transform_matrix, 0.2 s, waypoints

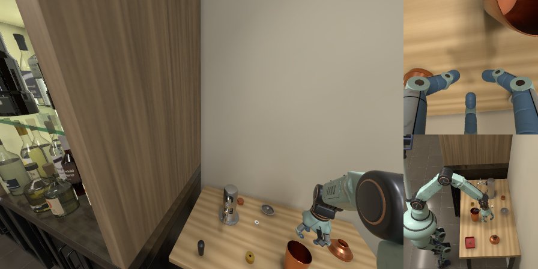R 464 -282 98, 12 -8 -99, 87 48 7, 39, tips 0 -28 146, 24 14 146, -24 14 146. Camera 67 207 727, 94 -3 -34, -3 -100 0
matrix: -0.474 0.872 0.119 0.464 0.872 0.484 -0.078 -0.282 -0.126 0.067 -0.990 0.098; gripper: 0.039; thumb: 0.000 -0.028 0.146; index: 0.024 0.014 0.146; middle: -0.024 0.014 0.146

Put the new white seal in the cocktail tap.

matrix: -0.604 0.785 0.140 0.508 0.785 0.616 -0.062 -0.240 -0.135 0.072 -0.988 0.095; gripper: 0.040
